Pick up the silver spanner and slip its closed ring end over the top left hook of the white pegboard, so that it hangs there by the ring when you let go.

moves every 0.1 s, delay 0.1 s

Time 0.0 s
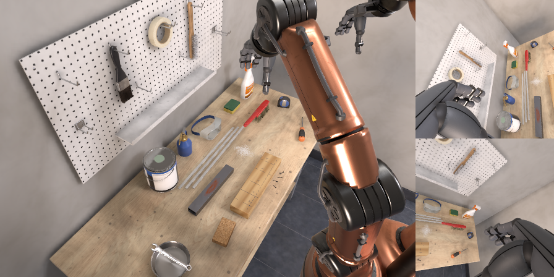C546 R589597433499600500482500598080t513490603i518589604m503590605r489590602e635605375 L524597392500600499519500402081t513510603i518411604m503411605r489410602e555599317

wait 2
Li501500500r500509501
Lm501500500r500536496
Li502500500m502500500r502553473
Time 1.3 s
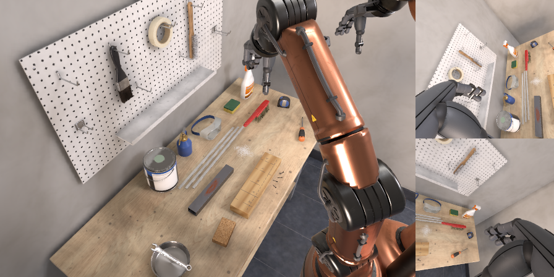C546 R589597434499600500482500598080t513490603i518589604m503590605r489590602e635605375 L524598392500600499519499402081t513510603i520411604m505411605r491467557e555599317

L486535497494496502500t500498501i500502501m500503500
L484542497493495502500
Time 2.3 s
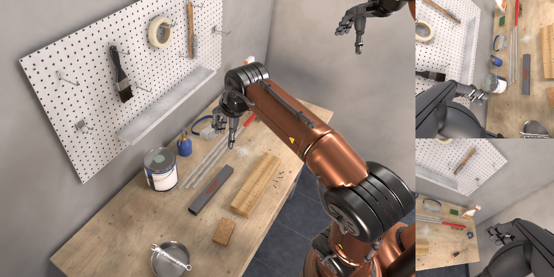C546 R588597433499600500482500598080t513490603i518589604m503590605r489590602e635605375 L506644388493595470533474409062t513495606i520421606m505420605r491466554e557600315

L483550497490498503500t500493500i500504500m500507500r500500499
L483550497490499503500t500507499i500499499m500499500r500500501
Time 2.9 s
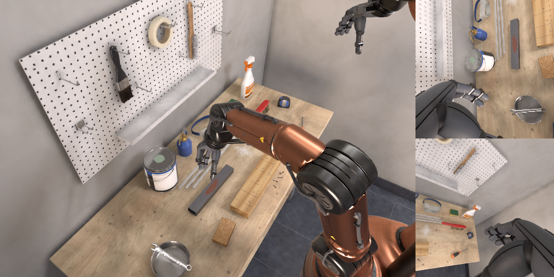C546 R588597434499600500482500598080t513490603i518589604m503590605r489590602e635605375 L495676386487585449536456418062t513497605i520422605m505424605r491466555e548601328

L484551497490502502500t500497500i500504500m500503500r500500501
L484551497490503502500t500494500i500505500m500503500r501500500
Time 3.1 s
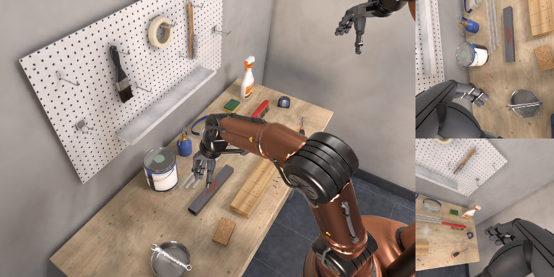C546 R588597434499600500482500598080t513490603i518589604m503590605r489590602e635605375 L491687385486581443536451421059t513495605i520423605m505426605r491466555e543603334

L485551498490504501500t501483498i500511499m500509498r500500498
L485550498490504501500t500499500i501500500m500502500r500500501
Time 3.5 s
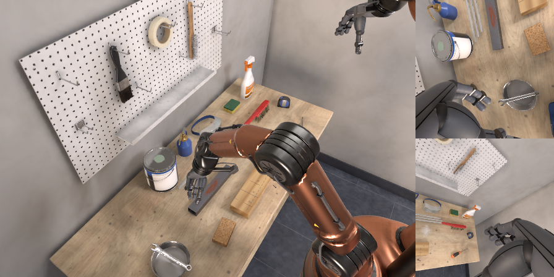C546 R588597434499600500482500598080t513490603i518589604m503590605r489590602e635605375 L484709383481571432533440428038t513483604i520432605m505433604r492466554e533611349

L486551497491506499500t500503500i500501500m500500501
L486551497491506499500i500500501m500499501
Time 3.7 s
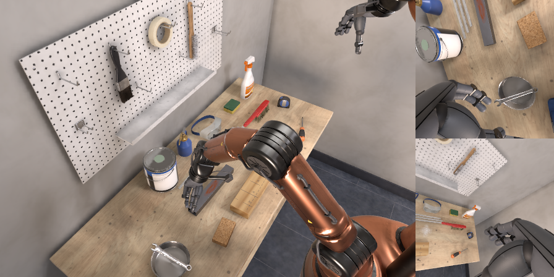C546 R588597434499600500482500598080t513490603i518589604m503590605r489590602e635605375 L481720383479566428530434431036t513482604i520434605m505435605r492466555e528617356

L487551497491507498500t500499500i500501500m500501500
L487552497491508497500t500496500i500502500m500502500e479543523
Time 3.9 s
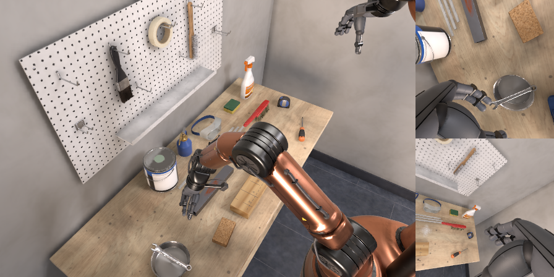C546 R588597434499600500482500598080t513490603i518589604m503590605r489590602e635605375 L478731382476561424526429435041t513487604i520433605m505433606r492466555e524625363

L487552498491508496500t501486498i499507499m500507498r500500498
L488551497492508495500t500494499i499503499m500503499r500500501
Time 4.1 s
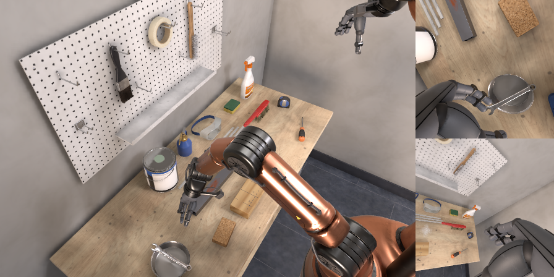C546 R588597434499600500482500598080t513490603i518589604m503590605r489590602e636605375 L475742381473556421521424439039t513485604i520434605m505434605r492466555e519634368

L489551497493508495500t501483496i499510499m500509498r500500499
L490548498495507495500t500501500i500501500m500500501r500500501
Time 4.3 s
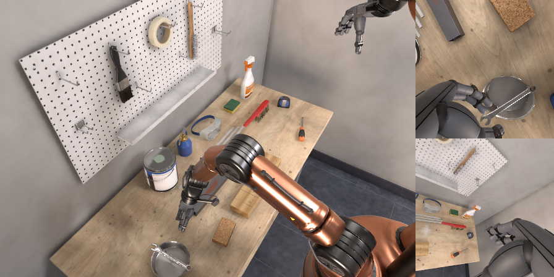C546 R588597434499600500482500598080t513490603i518589604m503590605r489590602e636605375 L472754381471552419514419443027t513478603i519438605m505438604r492466554e515645372

L491543498496506496500t500496500i500503500m500503500r500500499
L493534498497504497500t499510502i501498501m500498501r500500501
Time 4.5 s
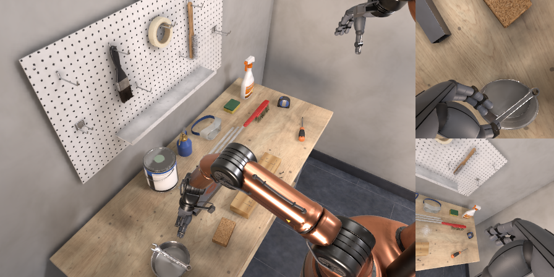C546 R588597434499600500482500598080t513490603i518589604m503590605r489590602e636605375 L470764380469549419508416446018t513472602i519442605m505442604r492466555e512655374

L495524498499502498500
L497513499500501499500
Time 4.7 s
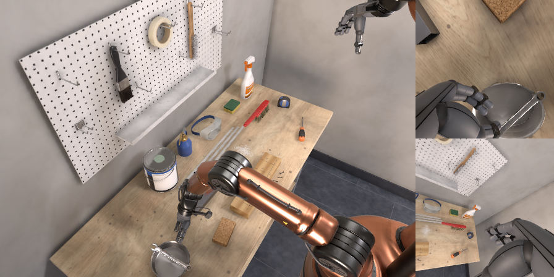C546 R588597434499600500482500598080t513490603i518589604m503590605r489590602e636605375 L468772380467548418504415448021t513475603i520441605m505441605r492466555e511663375

L499505500500501500500
hold
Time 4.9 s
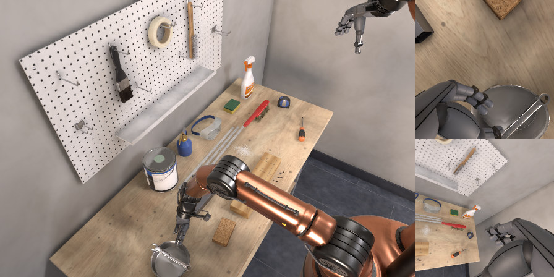C546 R588597434499600500482500598080t513490603i518589604m503590605r489590602e636605375 L468776379467548418503414448028t512481604i520440606m505440605r492466555e510667375

hold
hold
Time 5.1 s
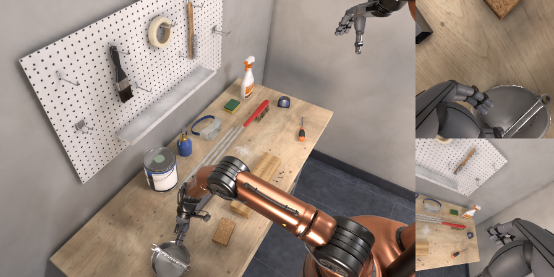C546 R588597434499600500482500598080t513490603i518589604m503590605r489590602e636605375 L468776380467548419503414448029t512482604i520440606m505440605r492466555e510667375

hold
L497500494501500501500
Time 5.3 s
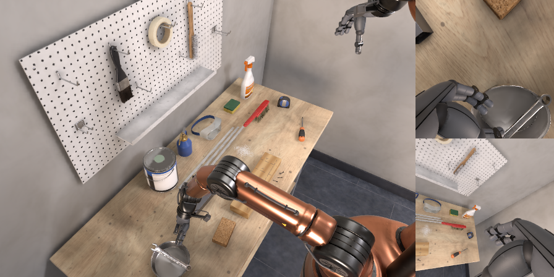C546 R588597434499600500482500598080t513490603i518589604m503590605r489590602e636605375 L468776380467548419503414448029t512482604i520440606m505440605r492466555e510667375

L493502487501501503500
L490504483501501504500
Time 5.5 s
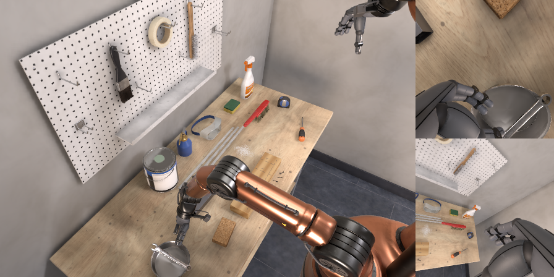C546 R588597434499600500482500598080t513490603i518589604m503590605r489590602e636605375 L467776379466548419504415448029t512482604i520440606m505440605r492466555e510667375

L490505483501500503500
L492505485501500502500
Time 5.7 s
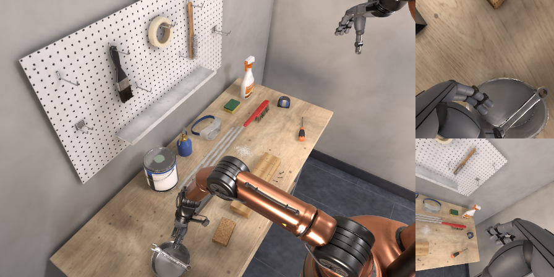C546 R588597434499600500482500598080t513490603i518589604m503590605r489590602e636605375 L465777375464548420506415447029t512482604i520440606m505440605r492466555e510667375

L493505488
L494504490
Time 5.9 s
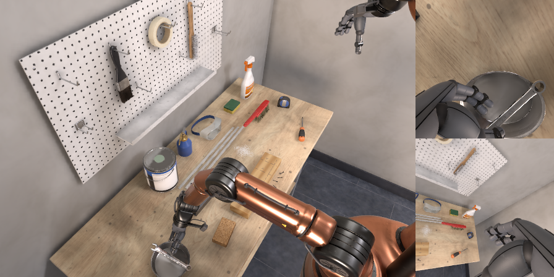C546 R588597434499600500482500598080t513490603i518589604m503590605r489590602e636605375 L463778372464548420507416447029t512482604i520440606m505440605r492466555e509667374

L495504491
L497502494
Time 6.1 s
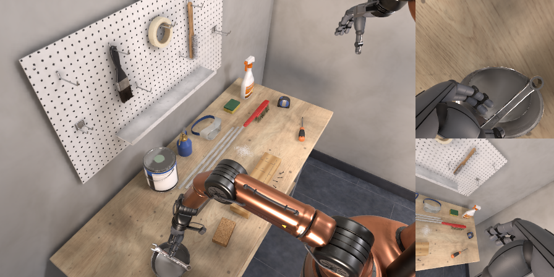C546 R588597434499600500482500598080t513490603i518589604m503590605r489590602e636605375 L462779370464548420507416446029t512482604i520440606m505440605r492466555e508668373

hold
hold
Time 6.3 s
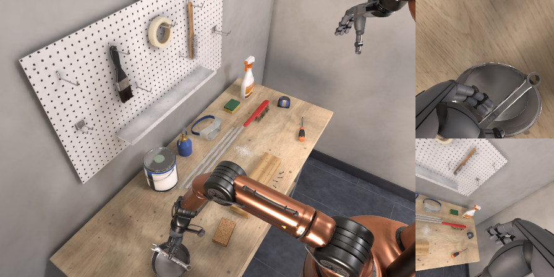C546 R588597434499600500482500598080t513490603i518589604m503590605r489590602e636605375 L461780368464548420507416446029t512482604i520440606m505440605r492466555e508669372

hold
hold
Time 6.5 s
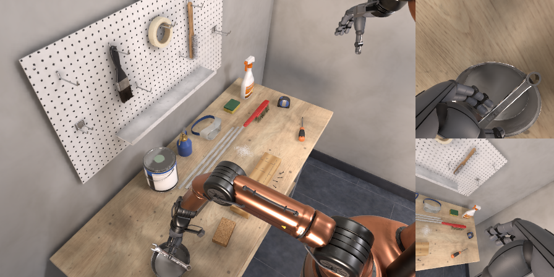C546 R588597434499600500482500598080t513490603i518589604m503590605r489590602e636605375 L461780368464548420507416446029t512482604i520440606m505440605r492466555e508669372

L501500500i500501500
Lt501495499i499504499m500502499r500500499
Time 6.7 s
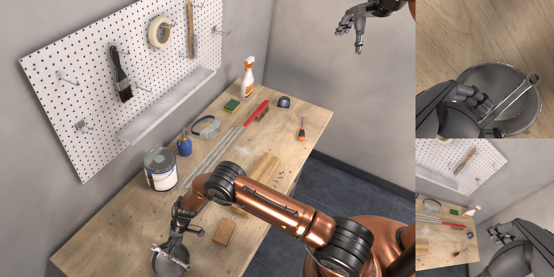C546 R588597434499600500482500598080t513490603i518589604m503590605r489590602e636605375 L461780368464548420507416446029t512482604i520440606m505440605r492466555e508669372

L501500499t500496500i500505500m500504500r500500501
Li500505500r500500501
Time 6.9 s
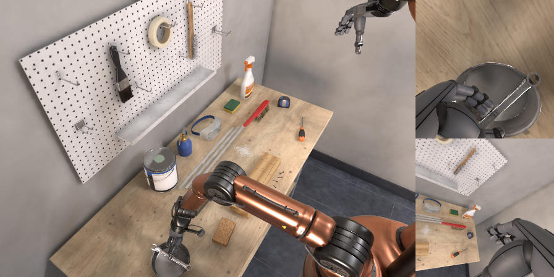C546 R588597434499600500482500598080t513490603i518589604m503590605r489590602e636605375 L461780368464548420507416446028t512481604i520441605m505440605r492466555e508669372

Lt500498501i500504500m500504501r500500501
Lt500497500i500505500m500504500
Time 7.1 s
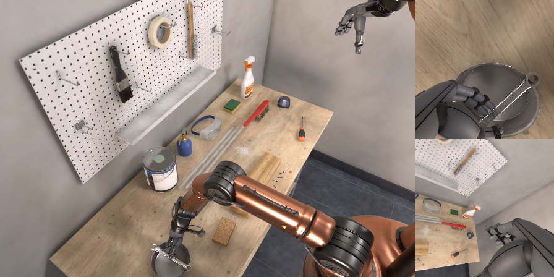C546 R588597434499600500482500598080t513490603i518589604m503590605r489590602e636605375 L461780368464548420507416446022t513478604i520444605m505443605r492466556e508669372

Lt500496500i500505500m500505500r500500499
Lt500496500i500505500m500505500
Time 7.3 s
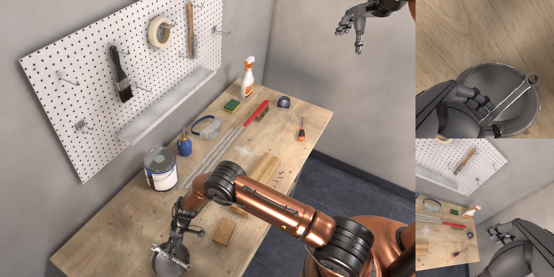C546 R588597434499600500482500598080t513490603i518589604m503590605r489590602e636605375 L461780368464548420507416446018t513477604i520447605m505445605r492466556e508669372

Lt500497500i500505500m500505500
Lt500496500i500501500m500505500
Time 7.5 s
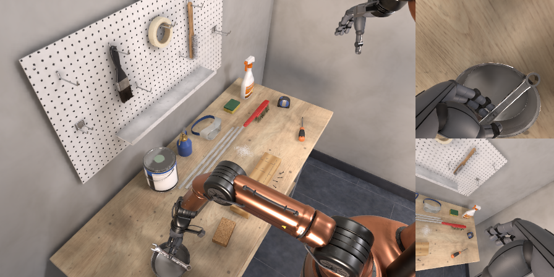C546 R588597434499600500482500598080t513490603i518589604m503590605r489590602e636605375 L461780368464548420507416446013t513474604i520450606m505448605r492466555e508669372

Lt500496500m500505500
Lt500496500i500499499m500503500
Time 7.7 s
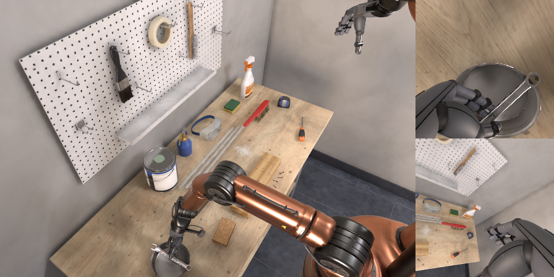C546 R588597434499600500482500598080t513490603i518589604m503590605r489590602e636605375 L461780368464548420507416446009t513473604i520451606m505451605r492466555e508669372

Lt500496500m500500499
Lt500496500
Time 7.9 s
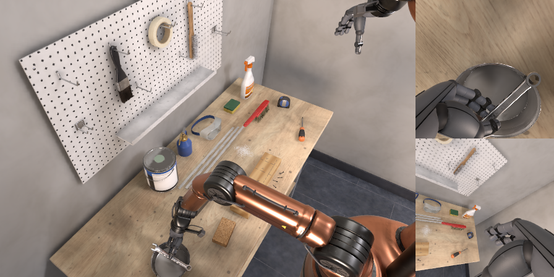C546 R588597434499600500482500598080t513490603i518589604m503590605r489590602e636605375 L461780368464548420507416446006t513470604i520450606m505452606r492466555e508669372

Lt500496500
Lt500496500
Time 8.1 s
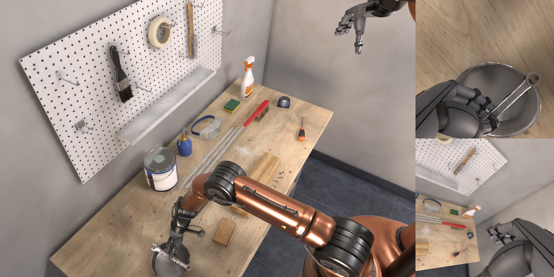C546 R588597434499600500482500598080t513490603i518589604m503590605r489590602e636605375 L461780368464548420507416446005t513468604i520450605m505451605r492466555e508669372

Lt500496499i499502500m500503499
Lt501489495i499506498m500507497r500500498
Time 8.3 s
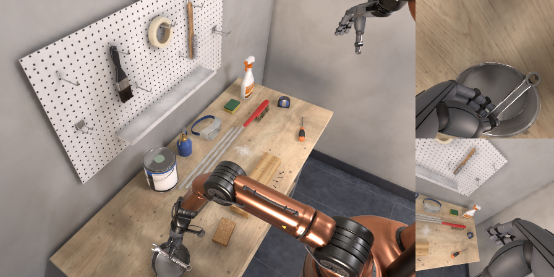C546 R588597434499600500482500598080t513490603i518589604m503590605r489590602e636605375 L461780368464548420507416446004t513467605i520449605m505451605r492466555e508669372

Lt502483492i498509497m499510496
Lt502483492m499510495r500500497
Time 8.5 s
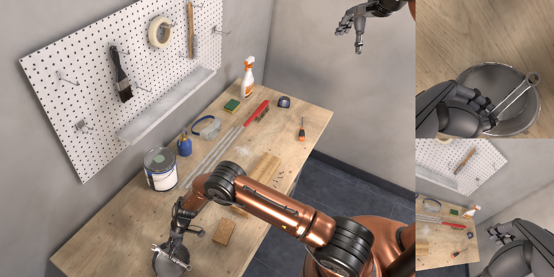C546 R588597434499600500482500598080t513490603i518589604m503590605r489590602e636605375 L461780368464548420507416447002t513466604i520450605m506452605r492466555e508669372

L501500501i498509497
Lr500500498
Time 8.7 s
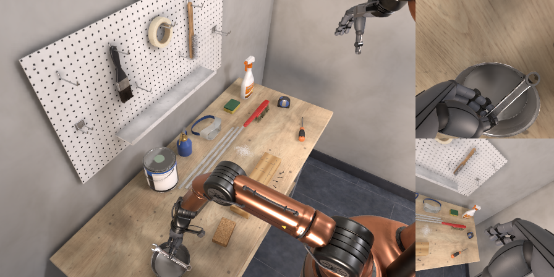C546 R588597433499600500482500598080t513490603i518589604m503590605r489590602e636605375 L461780368464548420507416447000t513464604i519451605m505453605r492466553e508669372

L501497501r500500498
L502495500i499508497r500500498
